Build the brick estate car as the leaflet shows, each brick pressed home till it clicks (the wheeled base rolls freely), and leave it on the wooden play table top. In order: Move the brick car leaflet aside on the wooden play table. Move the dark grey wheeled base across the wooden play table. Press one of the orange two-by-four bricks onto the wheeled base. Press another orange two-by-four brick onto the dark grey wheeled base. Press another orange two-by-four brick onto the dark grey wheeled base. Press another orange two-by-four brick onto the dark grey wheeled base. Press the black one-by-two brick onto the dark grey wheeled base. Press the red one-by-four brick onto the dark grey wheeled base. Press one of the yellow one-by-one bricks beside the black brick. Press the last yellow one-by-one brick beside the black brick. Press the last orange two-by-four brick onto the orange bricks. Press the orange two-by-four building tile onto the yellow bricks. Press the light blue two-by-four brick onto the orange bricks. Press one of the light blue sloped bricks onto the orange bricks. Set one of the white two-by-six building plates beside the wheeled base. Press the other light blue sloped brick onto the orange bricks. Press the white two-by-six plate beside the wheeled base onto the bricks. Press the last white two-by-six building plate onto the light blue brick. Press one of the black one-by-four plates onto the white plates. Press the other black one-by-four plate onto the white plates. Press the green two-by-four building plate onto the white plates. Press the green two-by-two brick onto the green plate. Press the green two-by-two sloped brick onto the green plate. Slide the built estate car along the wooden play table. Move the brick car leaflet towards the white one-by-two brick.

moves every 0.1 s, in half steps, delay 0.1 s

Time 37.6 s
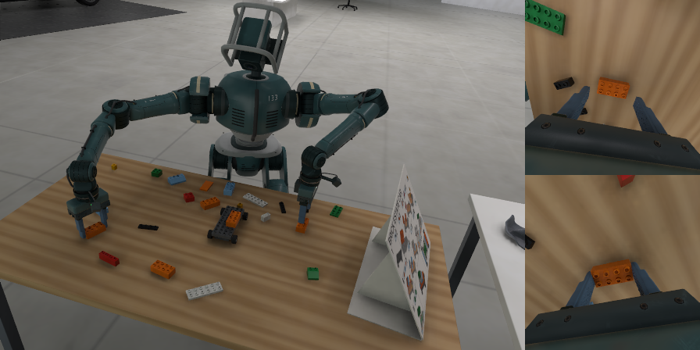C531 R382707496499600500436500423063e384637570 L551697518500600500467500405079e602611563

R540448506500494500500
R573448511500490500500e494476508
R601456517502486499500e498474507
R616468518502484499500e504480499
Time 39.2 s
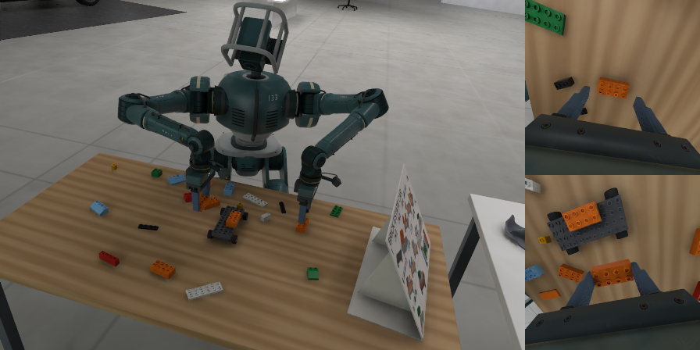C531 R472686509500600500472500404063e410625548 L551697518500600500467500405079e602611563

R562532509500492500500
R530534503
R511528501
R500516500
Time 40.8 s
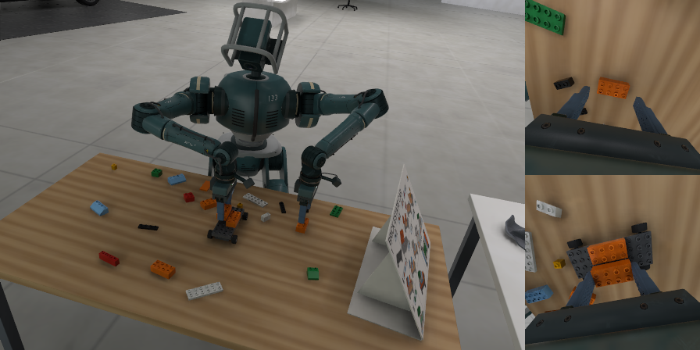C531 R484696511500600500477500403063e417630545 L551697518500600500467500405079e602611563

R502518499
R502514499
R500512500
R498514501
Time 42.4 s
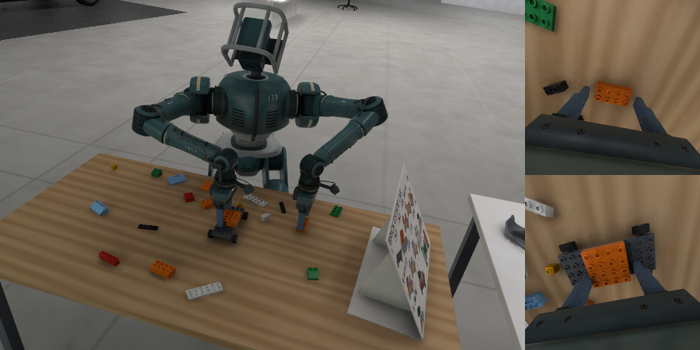C531 R484701511500600500477500403072e417631544 L551706517500600501468501405079e602618560

L500508500498500501460
L500504500500500500460
L500502500500500500460
L500502500500500500490
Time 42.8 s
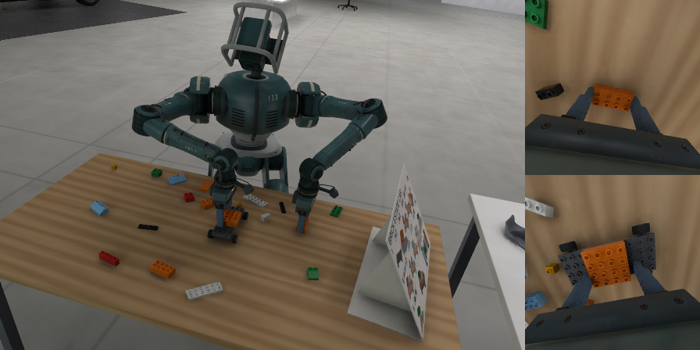C531 R484701511500600500477500403072e417631544 L551708517500600500468500405063e602618560

L500502500500500500490
L500502500500500500490
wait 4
R500488500 L500490500
R497474499500502500500 L496476501500502500500
R489456487496514501500 L482456502500512500500
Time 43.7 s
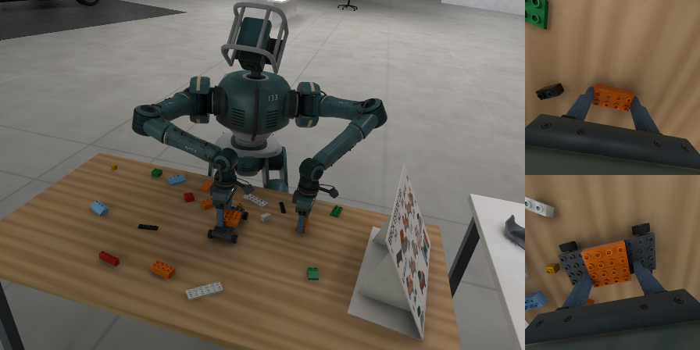C531 R484699511500600500477499403072e417630544 L551706517500600500468500405063e602617561

R477446470494528502507 L463446502500528500500
R461444446491550503500 L430444504500550500500
R446452425486570503500 L401450508499570498500
R438468415482582502500e494480506 L387460508499580498500
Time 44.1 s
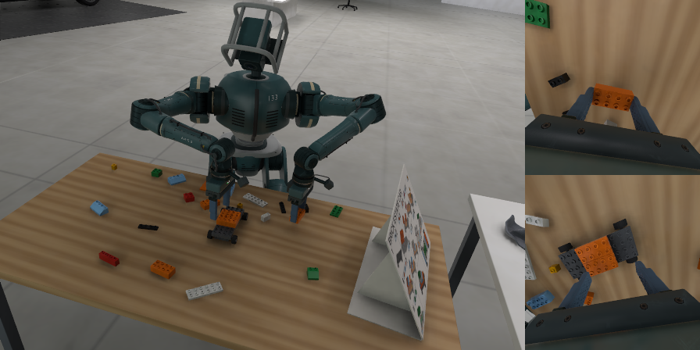C531 R478688503497600494451494413079e415625546 L540695518500600500444500417063e595613558

R437484412479584501500e501486502 L382470508500582500500
R436496410478584497500e502496499 L383476510503584501500
R436504410477582495500 L383476510500584500500
R435508412477582493500 L382480508500584500500
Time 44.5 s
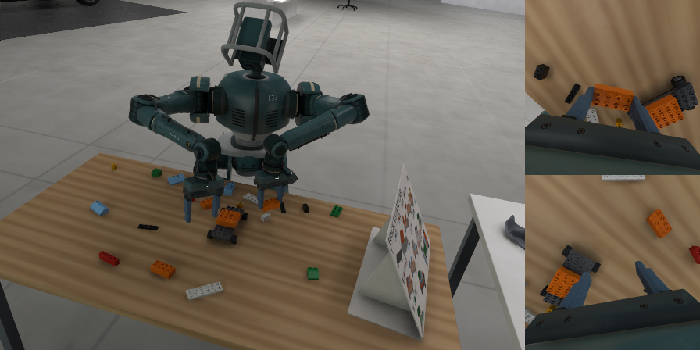C531 R466685486492598484414485452079e415623546 L518689520501600500410501457063e582613552

R437510411473582490500 L387488508500580500500
R437516412473580488500 L408506508501566502500
R440522415472576486500e521520489 L436520504499546503500
R451532430477562487500 L468526500499524503500
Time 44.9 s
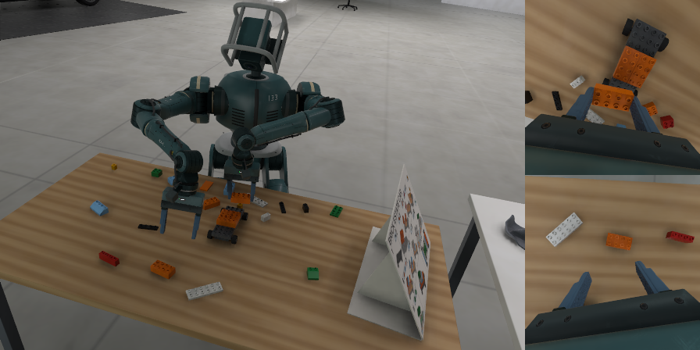C531 R450687465485595471402491519079e419628544 L493688522501600500401501517063e560618548

R466540450482544491500 L489524499500508500500
R483540474490522495500 L500518500
R497532491 L502510499500500500500
R500518500
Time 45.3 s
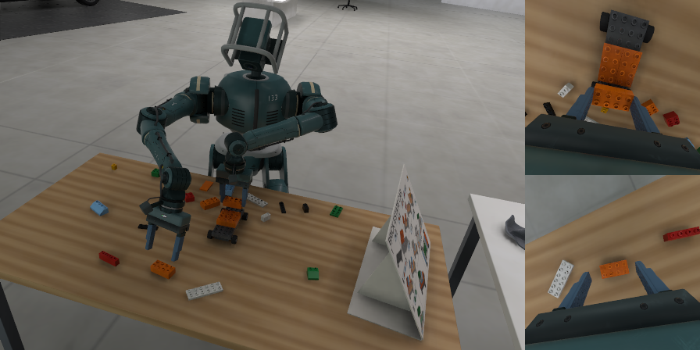C531 R444695456482592465411500545079e422633542 L491692522501600500403501524063e559620548

R503508501
hold
R500502500
hold
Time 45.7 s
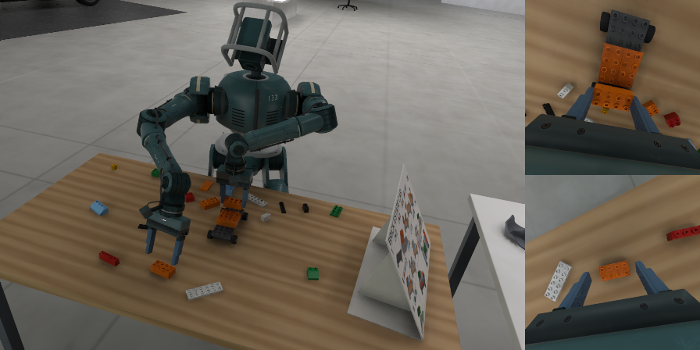C531 R444697456482592465411500545079e422634542 L491692521500600500403500524063e559620548

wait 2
L499506503
L499512503
L499518503
L500518500
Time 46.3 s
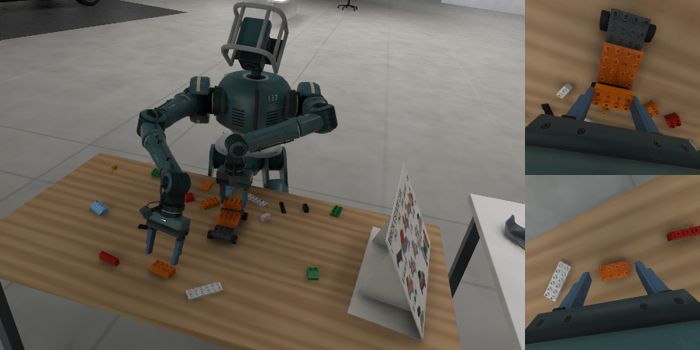C531 R444697456482592465411500545079e422634542 L491694522500600500403500524063e559621547

L500518500
L499516498
L499514498
L500512500
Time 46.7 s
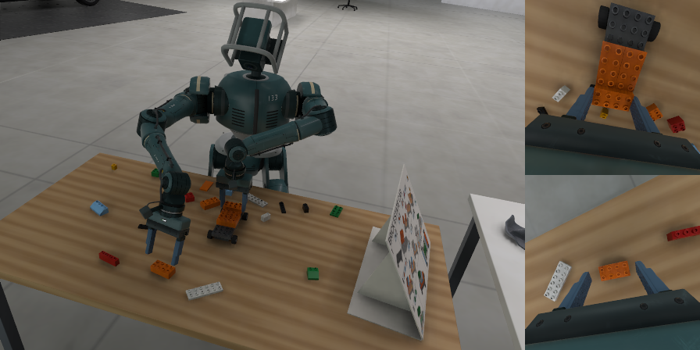C531 R444697456482592465411500545079e422634542 L491698522501600500403500524063e558623547

L502514499
L503518501
L503524503501500497500
L504532505
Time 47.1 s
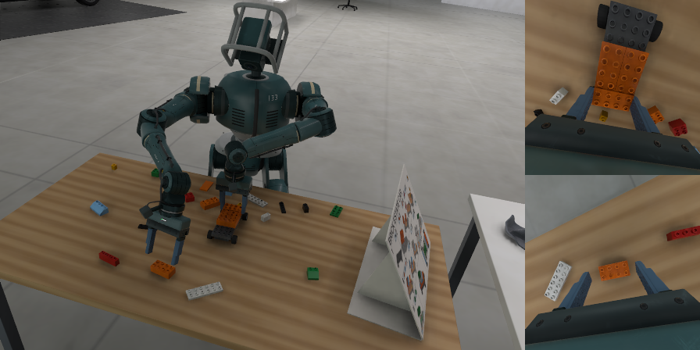C531 R444696456482592465411500545079e422634542 L491699521500600499403500523063e558624547

L503532503
hold
hold
hold
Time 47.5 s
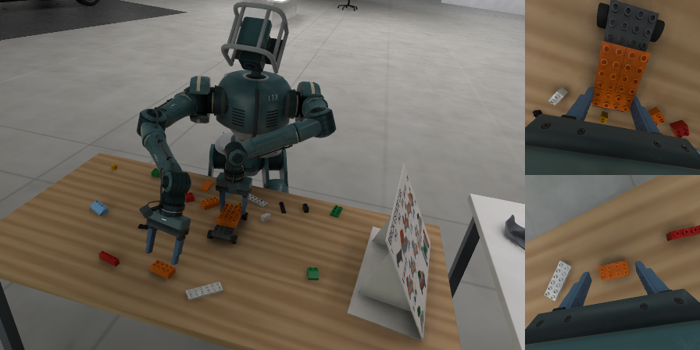C531 R444696456482592465411500545079e422634542 L491700522501600499403501523063e558624547

R499504498 L503524503
R499518498 L503512501
R499534498499498503500 L500502500500500500510
R499542498 L500498500
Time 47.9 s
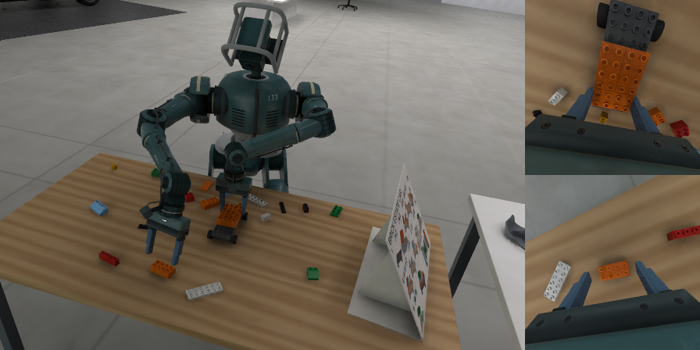C531 R444699456482592465411500545079e422636542 L491700522501600499403501523063e558624547

R499540498
R500532500
R500518500500500500460
R502508499500500500460
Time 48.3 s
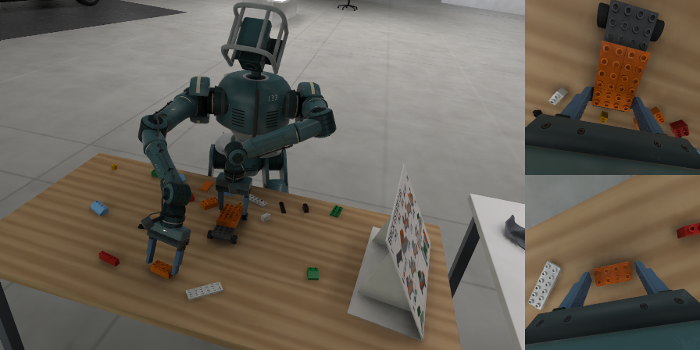C531 R444706456482592464410499544079e423639542 L491700522501600499403501523073e558624547

R500502500500500500460
R500500500500500500460
R500500500500500500490
R500500500500500500490
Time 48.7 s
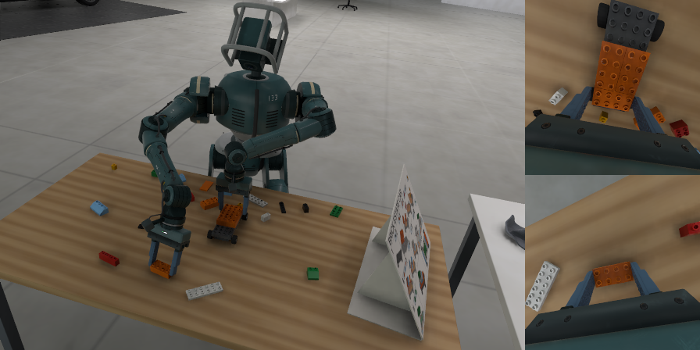C531 R444707456482592464410499544063e423639542 L491700522501600499403501523073e558624547

R500500500500500500490
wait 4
R500488500 L500490500
R503476503 L503476501
R512458511500498500500 L516460505500508500500
